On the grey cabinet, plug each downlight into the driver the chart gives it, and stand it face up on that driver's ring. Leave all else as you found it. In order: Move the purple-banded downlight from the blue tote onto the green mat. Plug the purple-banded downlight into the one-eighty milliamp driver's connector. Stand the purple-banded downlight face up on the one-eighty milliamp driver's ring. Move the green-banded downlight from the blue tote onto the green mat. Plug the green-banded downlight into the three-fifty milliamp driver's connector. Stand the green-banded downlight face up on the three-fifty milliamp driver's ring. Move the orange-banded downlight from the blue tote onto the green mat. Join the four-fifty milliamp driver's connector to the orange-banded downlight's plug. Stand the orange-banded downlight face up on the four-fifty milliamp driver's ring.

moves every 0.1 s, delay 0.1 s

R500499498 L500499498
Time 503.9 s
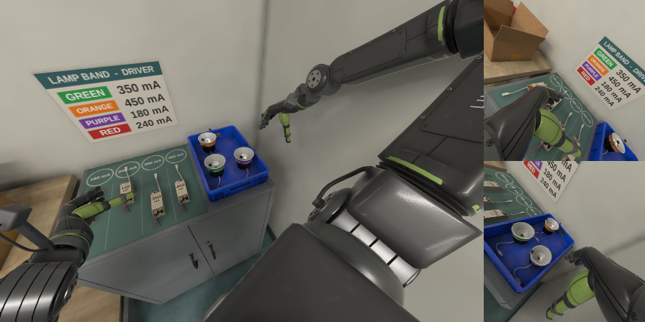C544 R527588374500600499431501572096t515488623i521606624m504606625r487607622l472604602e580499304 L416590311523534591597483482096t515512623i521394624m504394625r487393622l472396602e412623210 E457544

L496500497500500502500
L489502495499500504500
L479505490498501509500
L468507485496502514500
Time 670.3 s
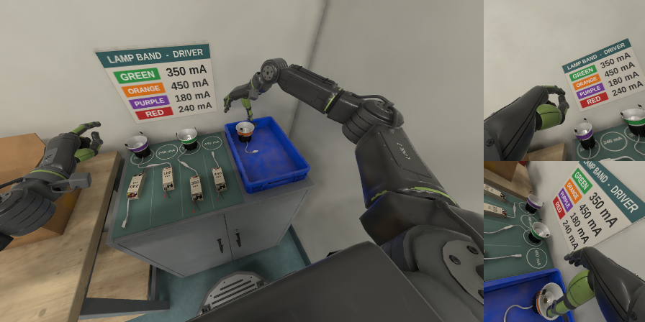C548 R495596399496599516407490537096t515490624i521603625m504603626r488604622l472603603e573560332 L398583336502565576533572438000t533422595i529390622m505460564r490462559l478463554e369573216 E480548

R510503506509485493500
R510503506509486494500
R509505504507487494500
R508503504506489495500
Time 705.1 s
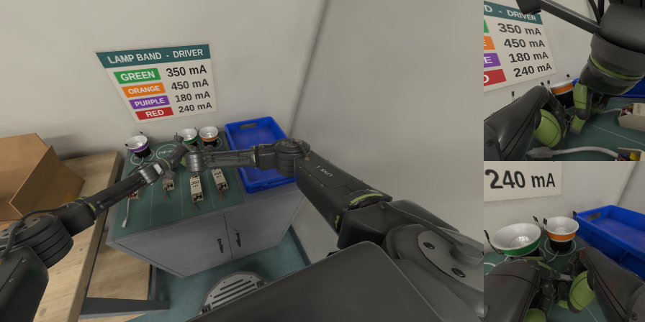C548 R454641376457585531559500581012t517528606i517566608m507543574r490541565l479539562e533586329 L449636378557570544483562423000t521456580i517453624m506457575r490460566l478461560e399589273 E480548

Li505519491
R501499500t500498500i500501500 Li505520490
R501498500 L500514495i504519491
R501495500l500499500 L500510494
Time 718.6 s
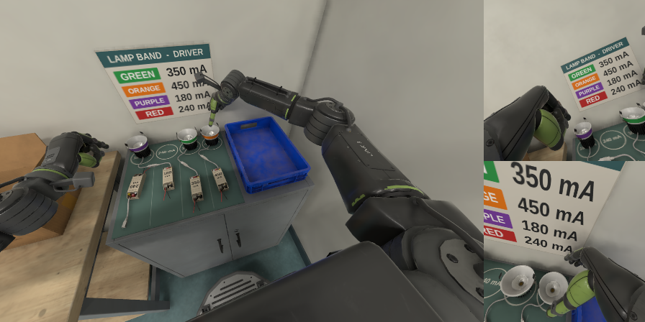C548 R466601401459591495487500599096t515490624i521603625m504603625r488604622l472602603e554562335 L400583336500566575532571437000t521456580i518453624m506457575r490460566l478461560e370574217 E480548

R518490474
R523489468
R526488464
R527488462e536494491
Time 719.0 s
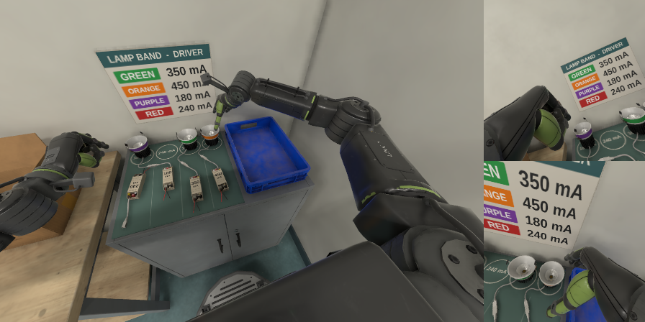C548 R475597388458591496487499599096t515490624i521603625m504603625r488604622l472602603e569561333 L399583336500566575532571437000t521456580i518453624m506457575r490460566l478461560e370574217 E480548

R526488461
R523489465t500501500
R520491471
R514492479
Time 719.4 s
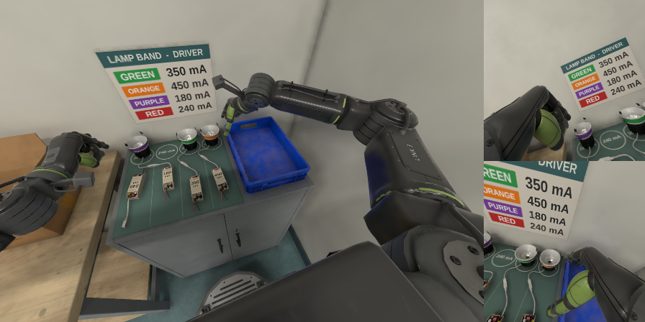C548 R485593374458591496487499599096t515491624i521603625m504603625r488604622l472602603e582559329 L399583336500566575532571438000t521456580i518453624m506457575r490460566l478461560e369574217 E480548

R509495486
R505497493
hold
hold
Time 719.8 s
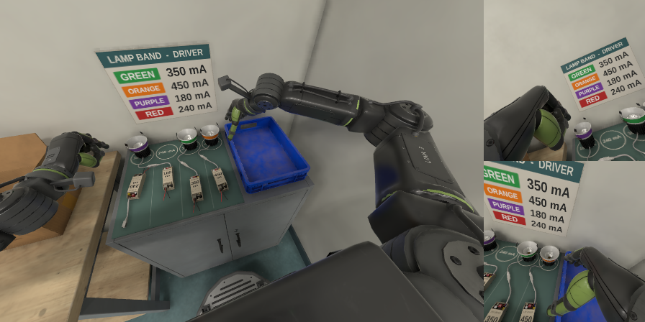C548 R487592370458591495487499599096t515491624i521603625m504603625r488604622l472602603e585559328 L399583336500566575532571437000t521456580i518453624m506457575r490460566l478461560e369574218 E480548

R500499499
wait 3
R500499499
hold
hold
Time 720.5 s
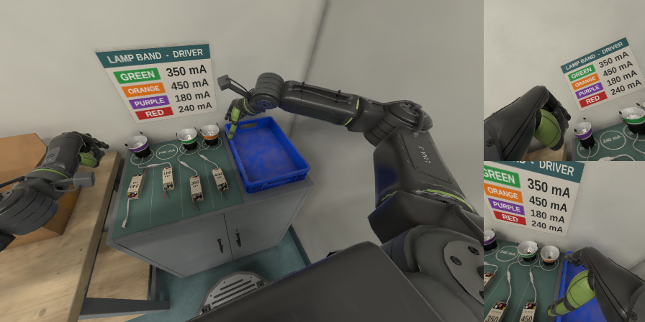C548 R487592370458591495487500599096t515491624i521603625m504603625r488604622l472602603e584559328 L399583336500566575532571437000t521456580i518453624m506457575r490460566l478461560e369574217 E480548

hold
hold
hold
hold
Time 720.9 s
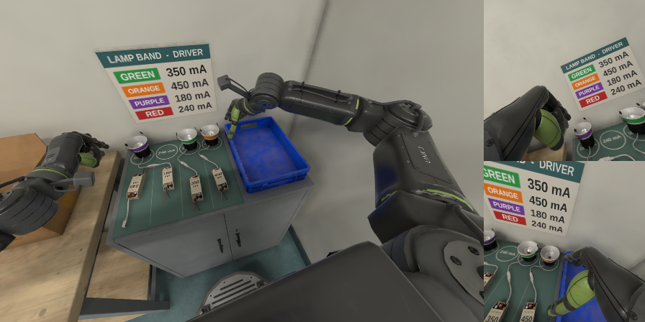C548 R487592370458591495487500599096t515491624i521603625m504603625r488604622l472602603e584559328 L399583336500566575532571437000t521456580i518453624m506457575r490460566l478461560e369574217 E480548

hold
hold
hold
hold
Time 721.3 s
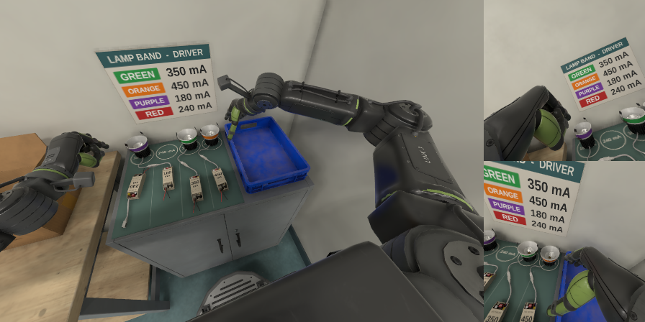C548 R487592370458591495487500599096t515491624i521603625m504603625r488604622l472602603e584559328 L399583336500566575532571437000t521456580i518453624m506457575r490460566l478461560e369574217 E480548

done
